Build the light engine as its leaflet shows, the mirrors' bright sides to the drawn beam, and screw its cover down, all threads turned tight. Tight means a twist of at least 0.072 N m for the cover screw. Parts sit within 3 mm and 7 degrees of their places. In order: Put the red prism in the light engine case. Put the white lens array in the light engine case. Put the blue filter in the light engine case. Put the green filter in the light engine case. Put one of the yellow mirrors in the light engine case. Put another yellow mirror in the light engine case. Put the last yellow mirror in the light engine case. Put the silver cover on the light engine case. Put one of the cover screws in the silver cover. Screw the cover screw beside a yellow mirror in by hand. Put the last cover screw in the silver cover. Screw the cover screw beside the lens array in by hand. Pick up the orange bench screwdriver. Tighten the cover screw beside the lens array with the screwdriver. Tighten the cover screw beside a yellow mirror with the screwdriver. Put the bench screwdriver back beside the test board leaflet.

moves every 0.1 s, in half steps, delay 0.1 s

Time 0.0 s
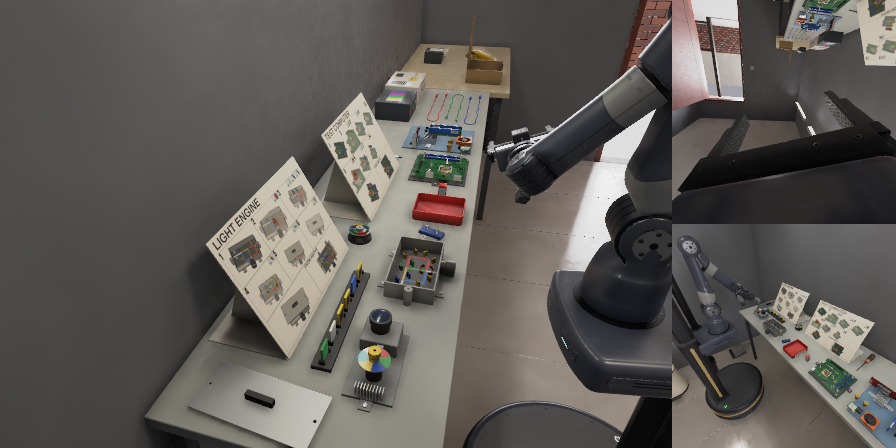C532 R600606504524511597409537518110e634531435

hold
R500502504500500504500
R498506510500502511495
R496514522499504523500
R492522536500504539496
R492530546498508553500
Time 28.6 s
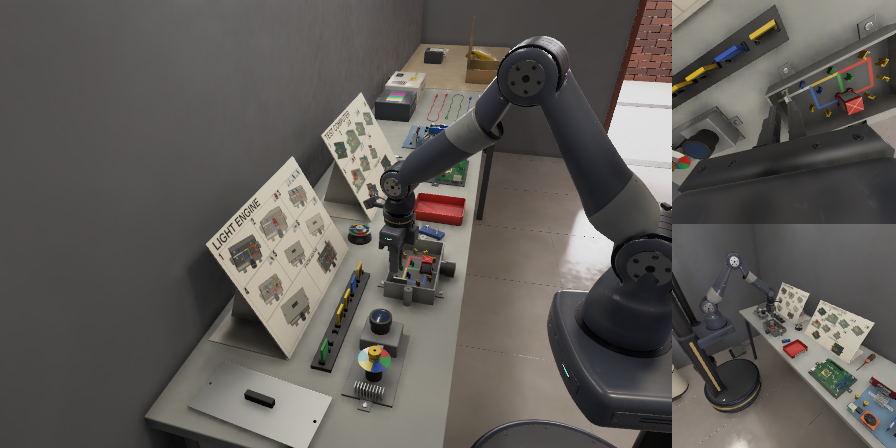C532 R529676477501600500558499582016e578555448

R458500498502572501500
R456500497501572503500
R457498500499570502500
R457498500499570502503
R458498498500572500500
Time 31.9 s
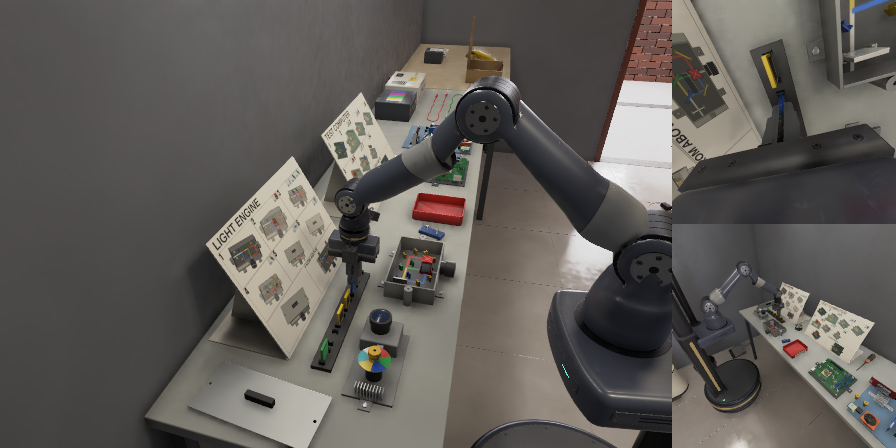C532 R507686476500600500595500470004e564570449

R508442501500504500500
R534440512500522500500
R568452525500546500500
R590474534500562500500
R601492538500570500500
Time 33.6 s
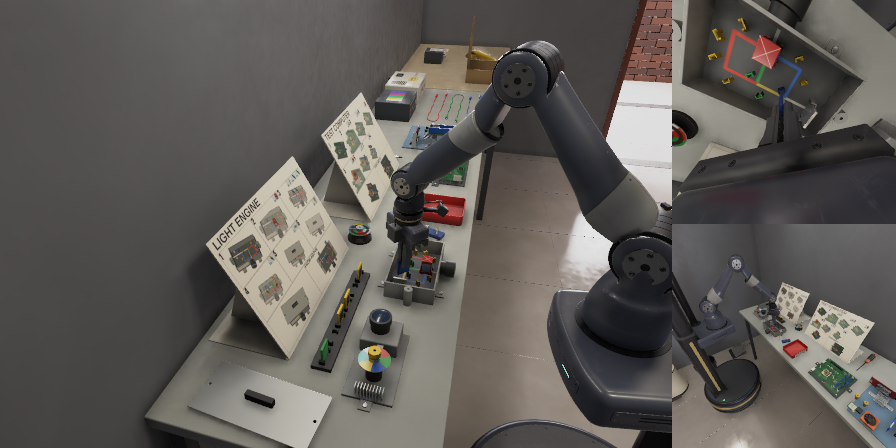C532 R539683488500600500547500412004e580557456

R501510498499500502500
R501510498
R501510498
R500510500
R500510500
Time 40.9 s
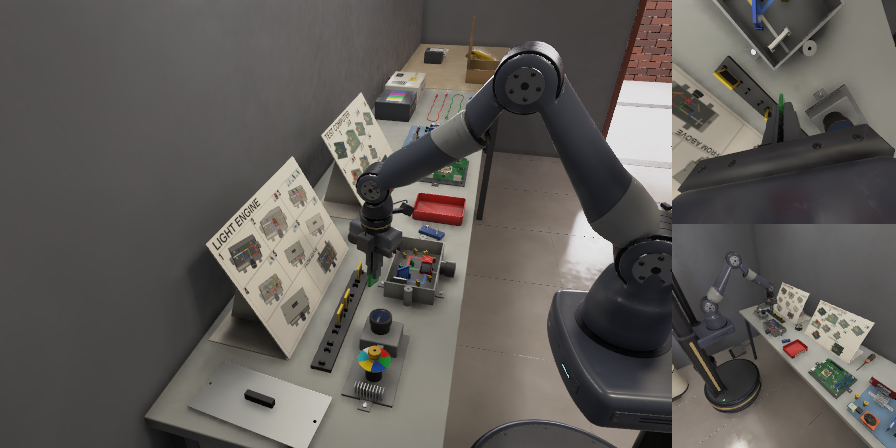C532 R520673468500600499573499432004e575555441

R572498600500530500500
R571498602500530500500
R567502596501528498500
R560510587503524499500
R541530559503516499500
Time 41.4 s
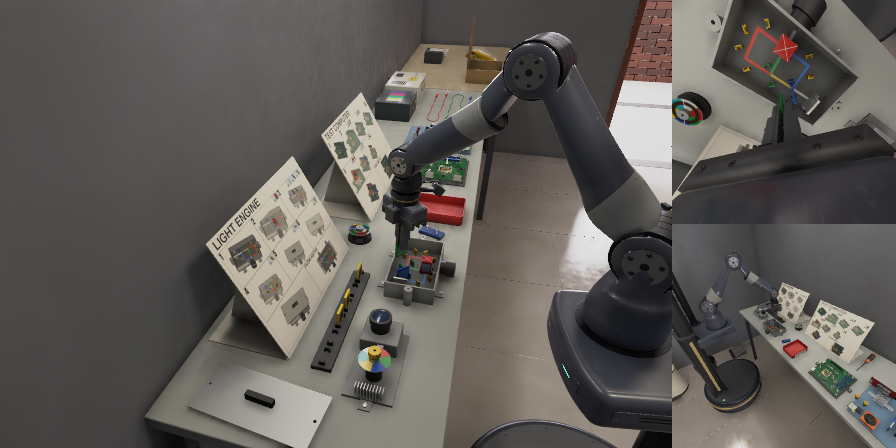C532 R538673495500600499552499415004e584554455

R520548530500508500500
R506544507500504500500
R502530501
R501514498
hold
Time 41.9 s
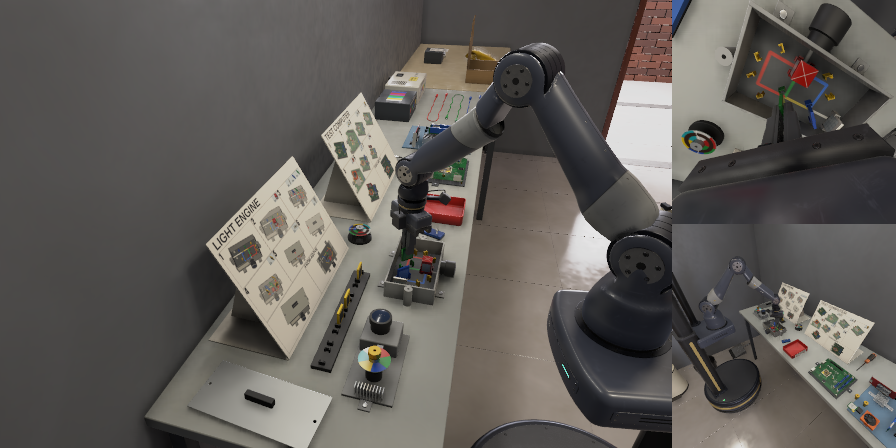C532 R542683501500600500546500411004e583560463

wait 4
R501500498
hold
hold
hold
R501500498
R501506498
R501510498
R503510499
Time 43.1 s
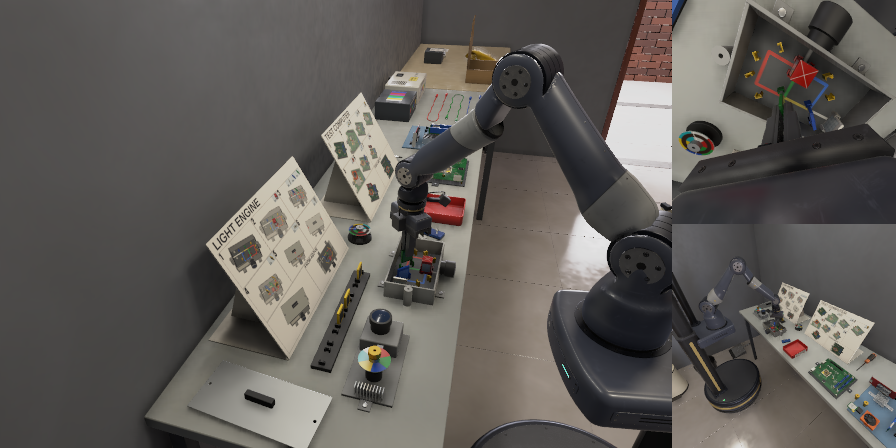C532 R542684501500600500546500411004e582561463

R503510499502500501500
R503510499
R500510500
R500510500
R500508500
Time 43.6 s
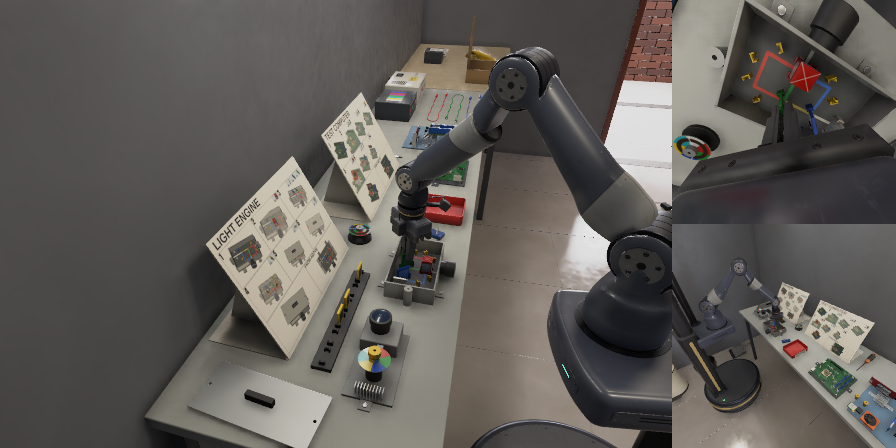C532 R542687501500600500547500411004e581562464

R501508498
R501508498
hold
hold
R500498500
hold
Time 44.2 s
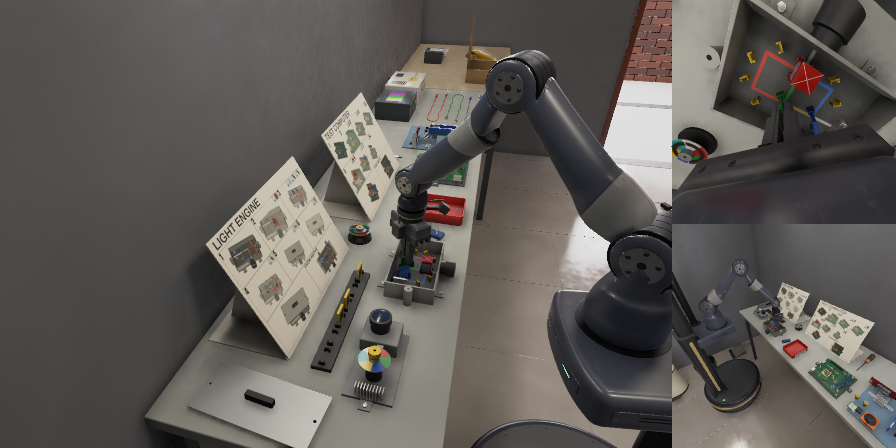C532 R542689501500600500546500411004e581563464

hold
R501500498
R501500498500500500510
R501500498500500500509
hold
R503498499
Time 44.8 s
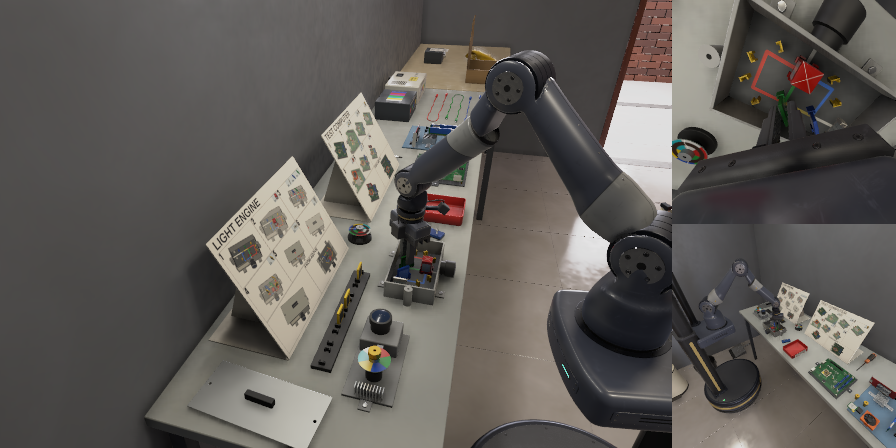C532 R542689501500600500547500411013e581563464

hold
R502492501
R502482501
R501462498500498500500
R497442497500496500503
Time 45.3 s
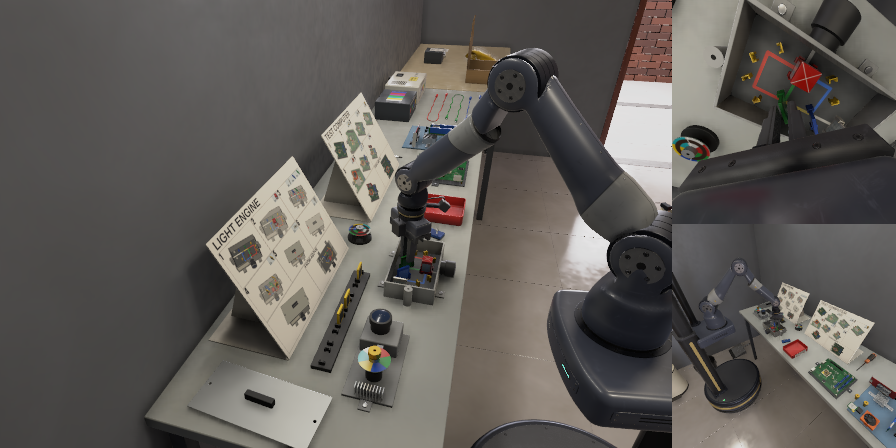C532 R543686501500600500547500412013e581562464

R468442487500476500500
R431462474500450500500
R405480464499432497500
R399494462499428497504
R410500466500434500500
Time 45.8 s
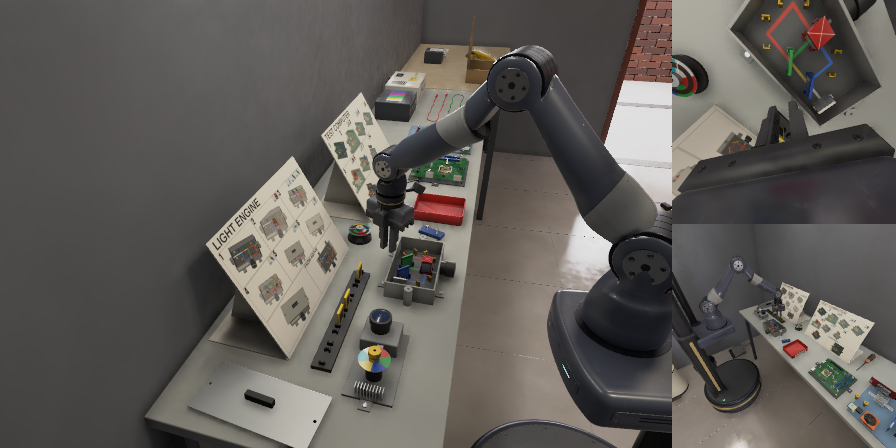C532 R526676495501600500578499437019e579560457

R425502472499444502500
R449508482499462502500
R478514491500484500500
R494512498499494502500
R500504500
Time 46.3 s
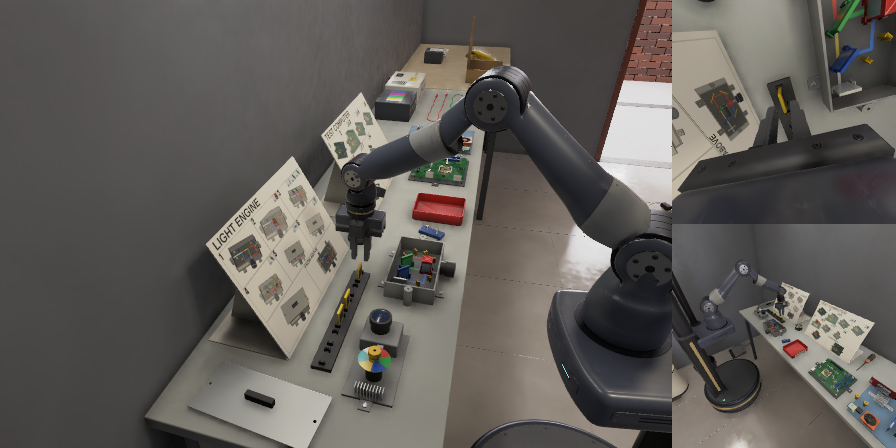C532 R511678489501600500595499470020e569567454

R502500501500500500500
hold
hold
R503504499
R502512501
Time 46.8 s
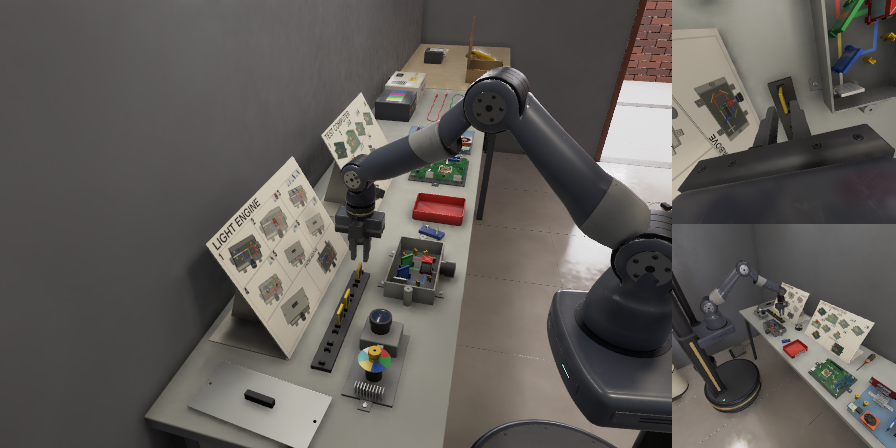C532 R511679489501600500595499470020e568568454

R500524500
R500534500501502503500
R500532500
R503524499500500500500
R500512500
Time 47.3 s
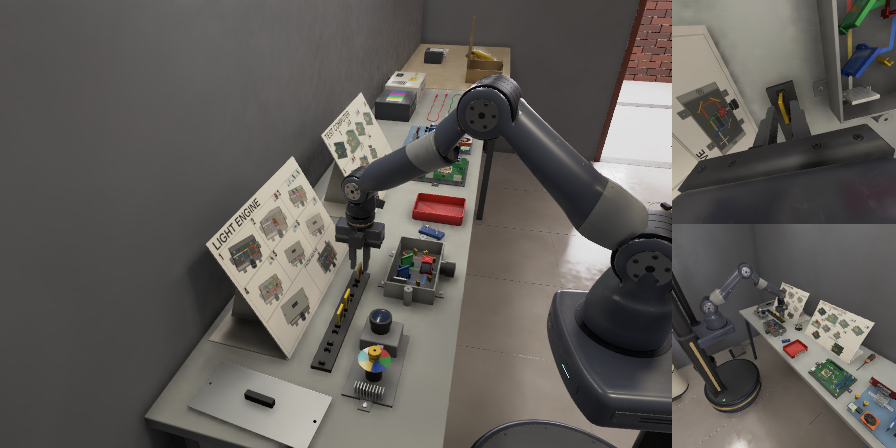C532 R511687489500600500595500470020e566571456

hold
hold
R503498499500500500480
hold
hold
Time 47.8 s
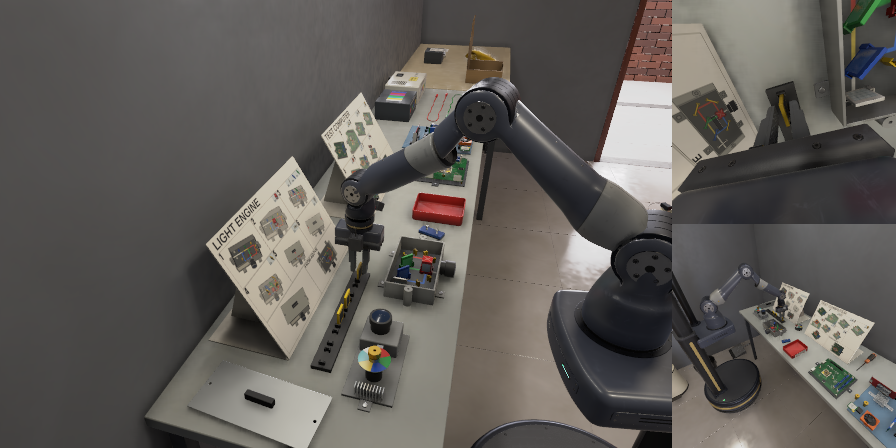C532 R511688489500600500595500470014e566573456

hold
hold
hold
R503488499
R503474499
R502450501
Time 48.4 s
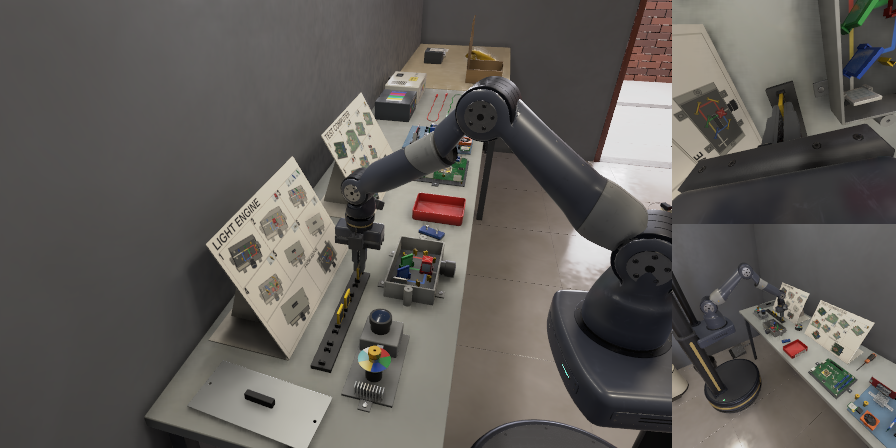C532 R511686489500600500595500470004e566572456

R509436504500496500500
R542440515500482500500
R579458529500464500500
R600478540500454500500
R610494544500450500500
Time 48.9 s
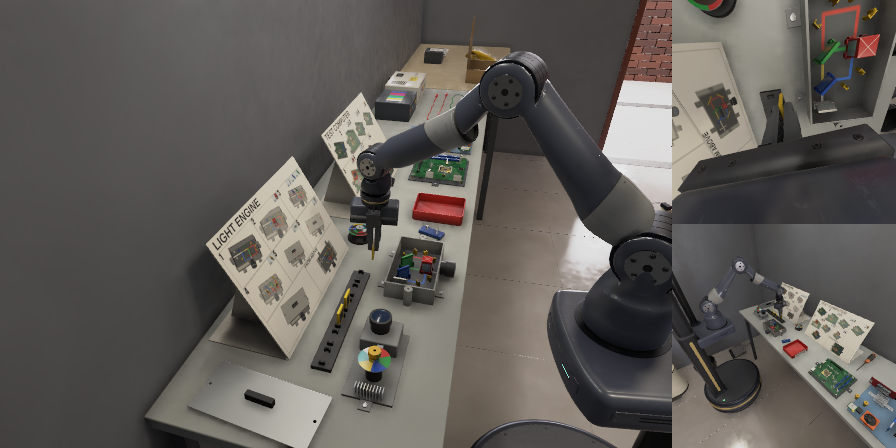C532 R526673495500600500600500493004e578559456

R612500543500448500500
R614500544501446498500
R610504544503448499500
R598510539503454499500
R567530527501468498500
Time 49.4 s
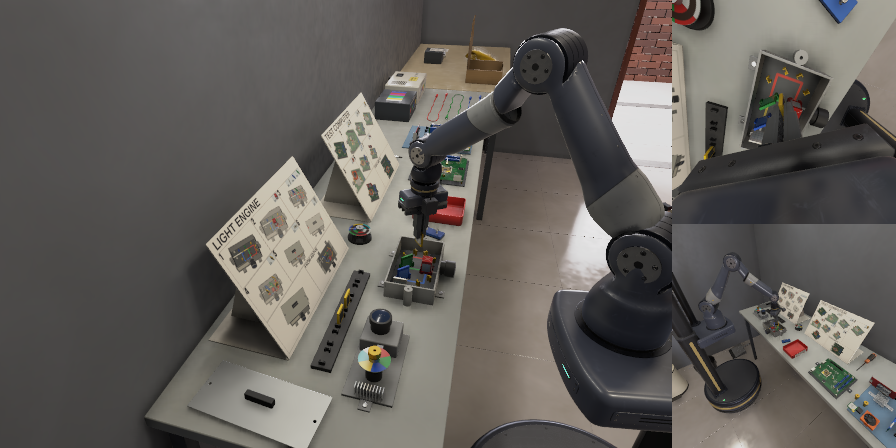C532 R555674508499600500592501540004e593553463

R530550512501484498500
R509548504
R503530499
R501512498
hold
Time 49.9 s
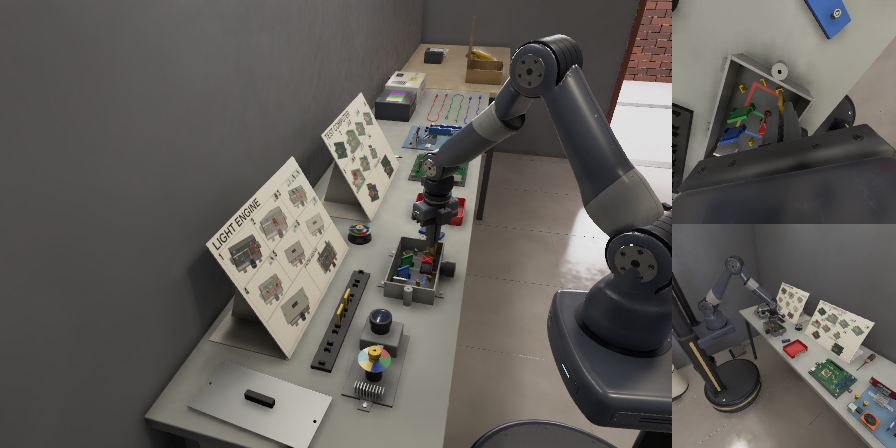C532 R559683509500600501589500546004e591558467

hold
R500500500
R498504499497500501500
R498508499
R497508501
R498510499
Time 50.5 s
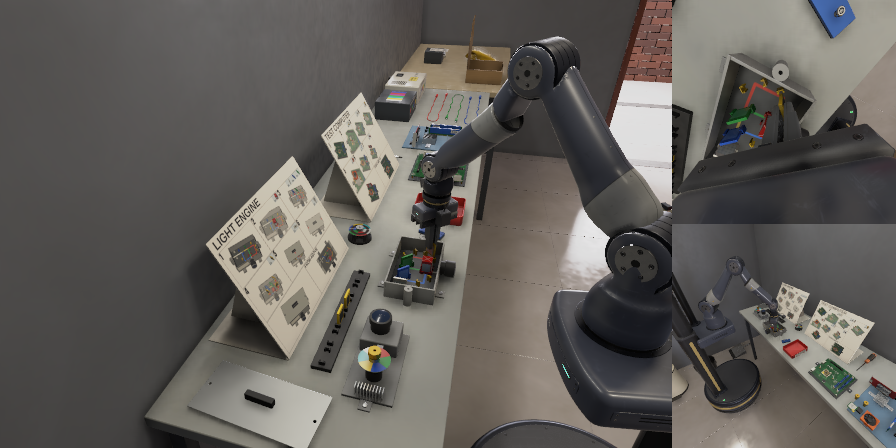C532 R559685509500600499589501546004e591559469

R501510498
R503510499
R500510500
R500510500
R500508500
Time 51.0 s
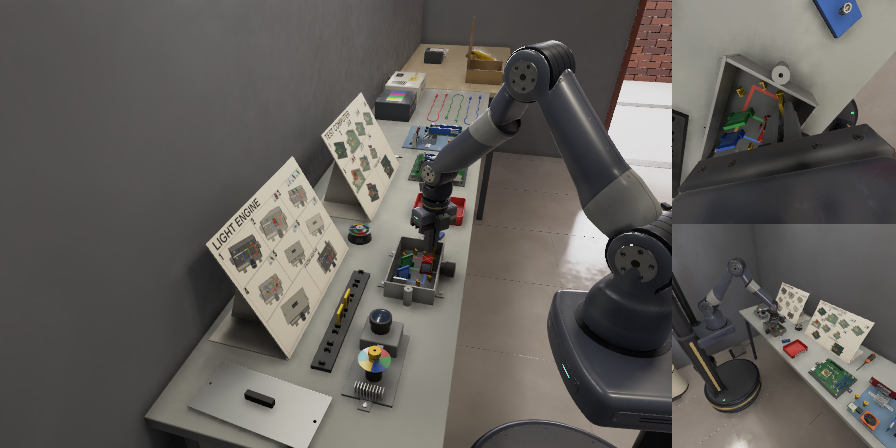C532 R558688509500600499589501546004e590560470

R501508498
R501506498
hold
hold
R500500500
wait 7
R500500500500500500510
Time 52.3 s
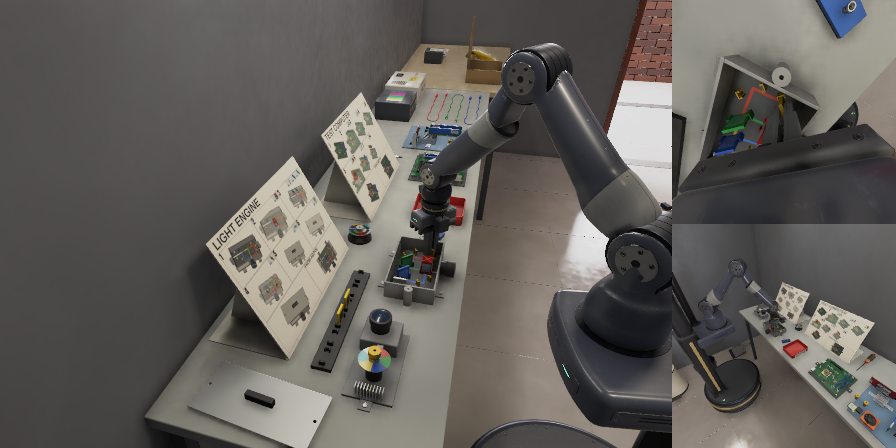C532 R558689509500600499589500546004e589561470

R500500500500500500509
hold
hold
R503496499
R503490499
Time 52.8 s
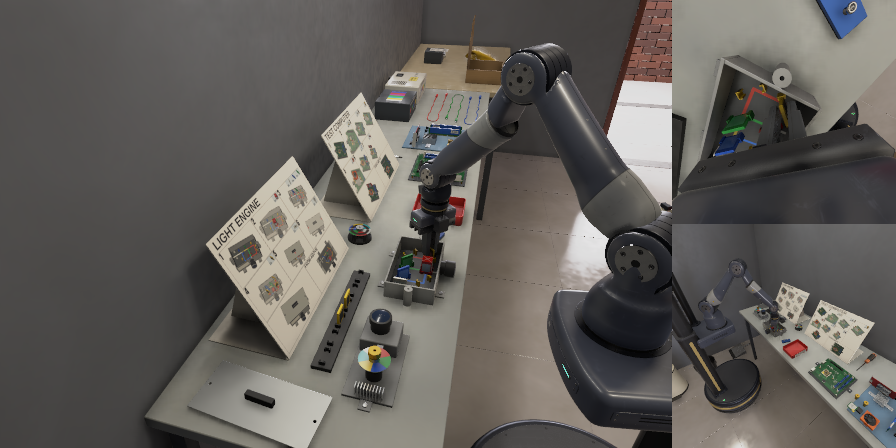C532 R558689509500600499589500546013e589561470

R501478496
R500456496
R490440492500504500500
R463448468500516500500
R432468443500526500503
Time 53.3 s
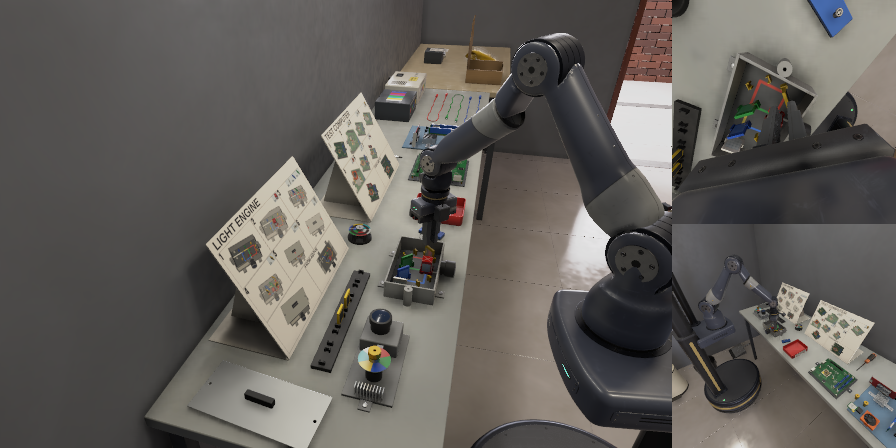C532 R556679508500600499590500544013e592556466

R416484430500532500500
R409494425500538500500
R409500425498538499500
R408500424498538499505
R408500422499538502500
